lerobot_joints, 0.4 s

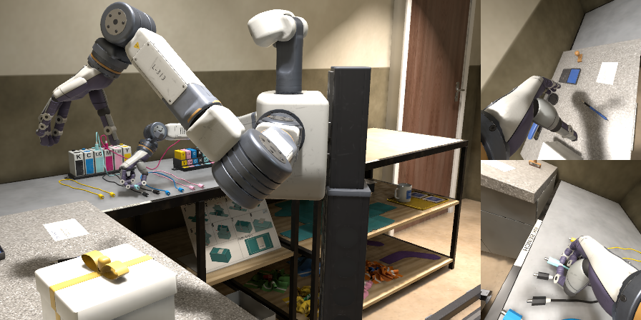R joints 63 55 -66 97 90 -55 6, 568 -186 21, -18 26 -95, 83 56 0, 0, tips 18 36 106, 19 53 108, 7 44 70, -10 40 62, -21 39 56. L joints 98 88 -53 108 91 -98 20, 420 460 315, 0 0 -100, -100 0 0, 96, tips 15 12 123, 21 -106 124, 4 -106 125, -13 -107 122, -28 -104 102. Torso joints 575. Base. Camera 38 1239 458, 11 -97 -22, -99 -12 0
{"right_j1.pos": 63.4, "right_j2.pos": 54.7, "right_j3.pos": -66.3, "right_j4.pos": 97.0, "right_j5.pos": 89.7, "right_j6.pos": -54.8, "right_j7.pos": 6.3, "right_grip.pos": 0, "right_thumb_x.pos": 17.5, "right_thumb_y.pos": 35.6, "right_thumb_z.pos": 106.1, "right_index_x.pos": 18.9, "right_index_y.pos": 52.9, "right_index_z.pos": 107.8, "right_middle_x.pos": 6.6, "right_middle_y.pos": 43.6, "right_middle_z.pos": 69.9, "right_ring_x.pos": -9.9, "right_ring_y.pos": 40.4, "right_ring_z.pos": 61.9, "right_little_x.pos": -20.7, "right_little_y.pos": 39.2, "right_little_z.pos": 56.0, "left_j1.pos": 97.8, "left_j2.pos": 87.5, "left_j3.pos": -53.1, "left_j4.pos": 107.7, "left_j5.pos": 91.2, "left_j6.pos": -97.8, "left_j7.pos": 19.9, "left_grip.pos": 100, "left_thumb_x.pos": 15.1, "left_thumb_y.pos": 12.0, "left_thumb_z.pos": 123.1, "left_index_x.pos": 21.1, "left_index_y.pos": -105.7, "left_index_z.pos": 124.2, "left_middle_x.pos": 4.0, "left_middle_y.pos": -106.2, "left_middle_z.pos": 125.3, "left_ring_x.pos": -12.5, "left_ring_y.pos": -106.9, "left_ring_z.pos": 121.6, "left_little_x.pos": -28.1, "left_little_y.pos": -104.4, "left_little_z.pos": 102.2, "t1.pos": 575.2, "forward.pos": 0.0, "left.pos": 0.0, "turn_left.pos": 0.0}

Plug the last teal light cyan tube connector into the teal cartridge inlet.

{"right_j1.pos": 65.6, "right_j2.pos": 55.1, "right_j3.pos": -66.8, "right_j4.pos": 97.5, "right_j5.pos": 90.8, "right_j6.pos": -55.8, "right_j7.pos": 7.1, "right_grip.pos": 0, "right_thumb_x.pos": 17.7, "right_thumb_y.pos": 39.8, "right_thumb_z.pos": 104.7, "right_index_x.pos": 20.0, "right_index_y.pos": 48.8, "right_index_z.pos": 105.4, "right_middle_x.pos": 6.6, "right_middle_y.pos": 43.6, "right_middle_z.pos": 65.6, "right_ring_x.pos": -9.9, "right_ring_y.pos": 40.9, "right_ring_z.pos": 58.2, "right_little_x.pos": -20.7, "right_little_y.pos": 39.4, "right_little_z.pos": 53.8, "left_j1.pos": 97.6, "left_j2.pos": 87.7, "left_j3.pos": -53.2, "left_j4.pos": 107.8, "left_j5.pos": 91.2, "left_j6.pos": -97.5, "left_j7.pos": 19.9, "left_grip.pos": 100, "left_thumb_x.pos": 15.1, "left_thumb_y.pos": 12.0, "left_thumb_z.pos": 123.1, "left_index_x.pos": 21.1, "left_index_y.pos": -105.7, "left_index_z.pos": 124.2, "left_middle_x.pos": 4.0, "left_middle_y.pos": -106.2, "left_middle_z.pos": 125.3, "left_ring_x.pos": -12.5, "left_ring_y.pos": -106.9, "left_ring_z.pos": 121.6, "left_little_x.pos": -28.1, "left_little_y.pos": -104.4, "left_little_z.pos": 102.2, "t1.pos": 576.4, "forward.pos": 0.0, "left.pos": 0.0, "turn_left.pos": 0.0}
